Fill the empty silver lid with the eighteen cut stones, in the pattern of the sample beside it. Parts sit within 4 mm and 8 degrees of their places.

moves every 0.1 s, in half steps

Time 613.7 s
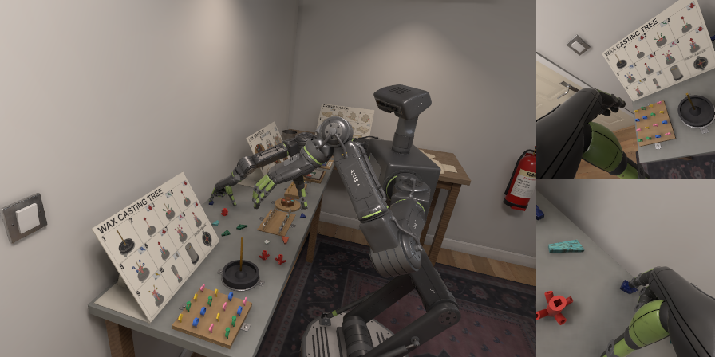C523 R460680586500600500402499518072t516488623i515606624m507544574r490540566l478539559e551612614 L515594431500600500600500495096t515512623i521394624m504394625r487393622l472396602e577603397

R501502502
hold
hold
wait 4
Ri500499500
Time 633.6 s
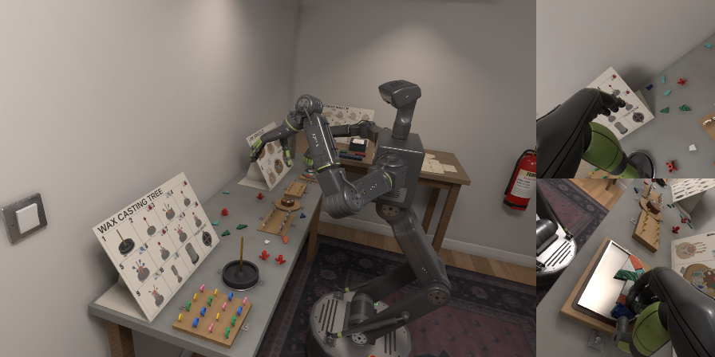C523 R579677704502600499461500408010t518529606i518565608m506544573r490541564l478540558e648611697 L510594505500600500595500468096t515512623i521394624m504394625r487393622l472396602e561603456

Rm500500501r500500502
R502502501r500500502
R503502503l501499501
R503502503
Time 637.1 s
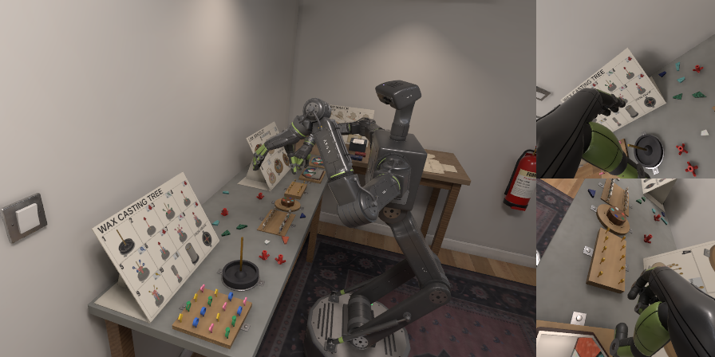C523 R557666667500600500441499419023t516521606i516573608m506544574r490540566l479539560e646606693 L514594485500600500598500480096t515512623i521394624m504394625r487393622l472396602e569603444

R501500498 B508523560
B509525568
B510527572
B510528575
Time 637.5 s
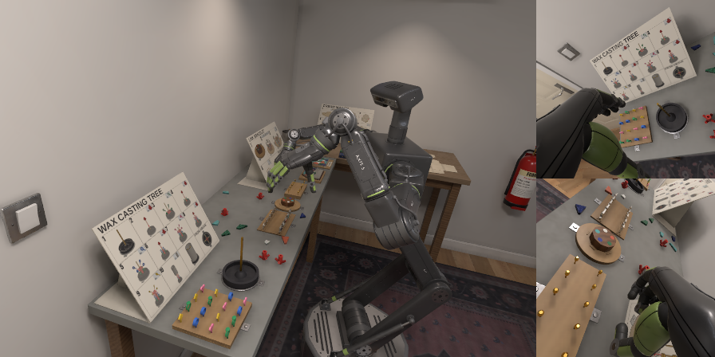C523 R530666637500600500460499408023t516521606i516573608m506544574r490540566l479539560e613606682 L526594450500600500600500501096t515512623i521394624m504394625r487393622l472396602e587603422

B510529577
B510529577
B509528574
B509526571
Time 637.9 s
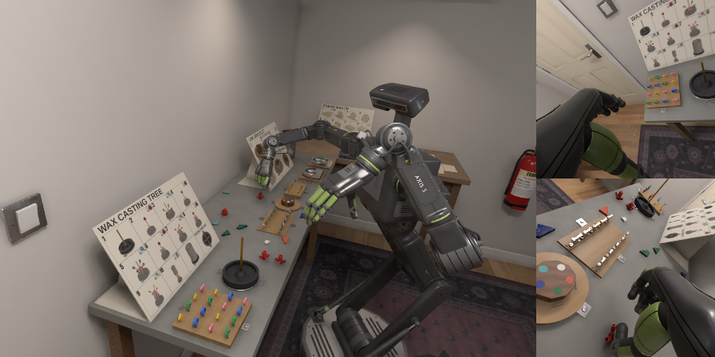C523 R509666598500600500482500402023t516521606i516573608m506544574r490540566l479539560e578606660 L548594414500600500597500524096t515512623i521394624m504394625r487393622l472396602e614603402

B509524566
B508523560
B507519551
B506515542
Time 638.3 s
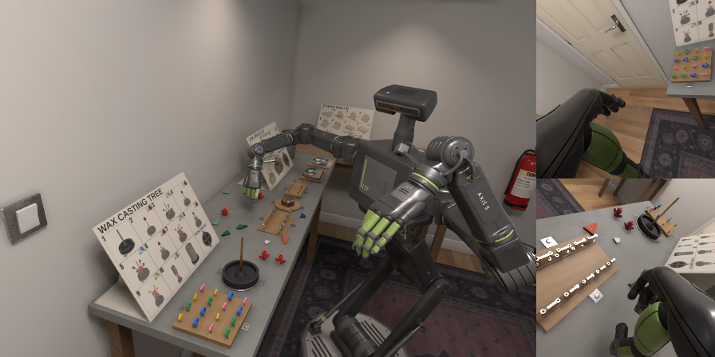C523 R498666566500600500500500400023t516521606i516573608m506544574r490540566l479539560e554606638 L568594392500600500591500541096t515512623i521394624m504394625r487393622l472396602e638603391

B505511531
B503508520
R501502504500500500500 B501504509
hold
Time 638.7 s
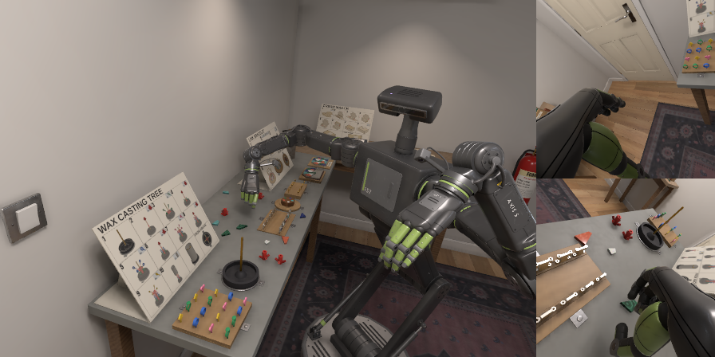C523 R497666556500600500505500400023t516521606i516573608m506544574r490540566l479539560e547606629 L577594386500600500589500545096t515512623i521394624m504394625r487393622l472396602e647603388

hold
hold
hold
hold
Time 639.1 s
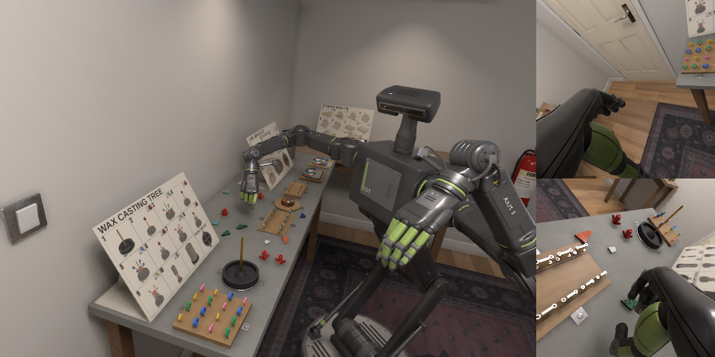C523 R496666556500600500505500400023t516521606i516573608m506544574r490540566l479539560e547606629 L576594386500600500589500545096t515512623i521394624m504394625r487393622l472396602e647603388

R491500484500504500500
R477500465500508500500
R460502441500514500500
R450508429500518500500
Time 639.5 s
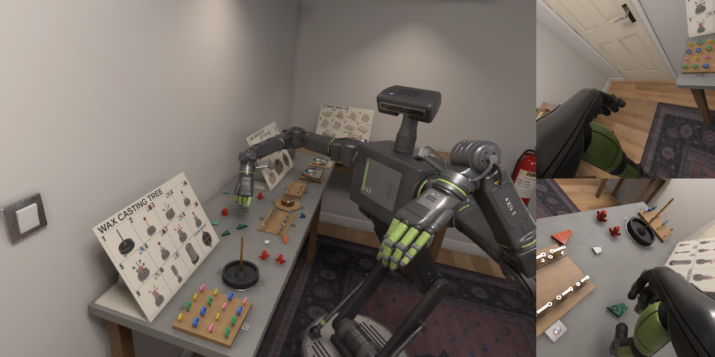C523 R490667547501600500497500400023t516521606i516573608m506544574r490540566l479539560e541608624 L576594386500600500589500545096t515512623i521394624m504394625r487393622l472396602e647603388

R458538441501520502500
R475568464499518502500
R491568484499514502500
R498550499501510502500
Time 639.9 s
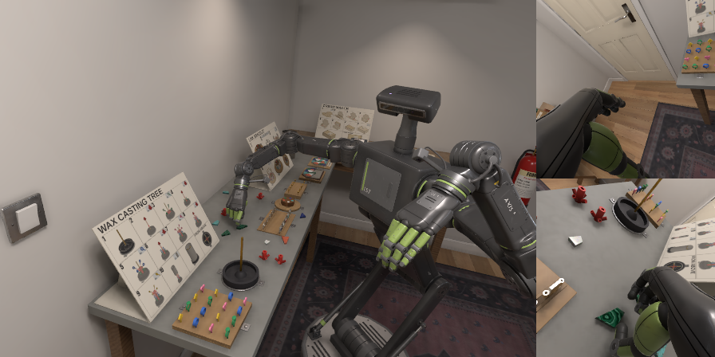C523 R484679539500600500485500401023t516521606i516573608m506544574r490540566l479539560e535612617 L576594386500600500589500545096t515512623i521394624m504394625r487393622l472396602e647603388

R501526502
hold
hold
R502502501
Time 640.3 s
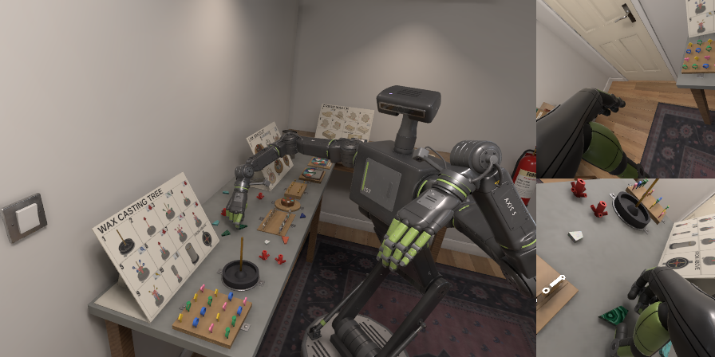C523 R484681539500600500484500401023t516521606i516573608m506544574r490540566l479539560e535613616 L576594386500600500589500545096t515512623i521394624m504394625r487393622l472396602e647603388

hold
R502506501
R502512501
R502514501498498501500
R501512502
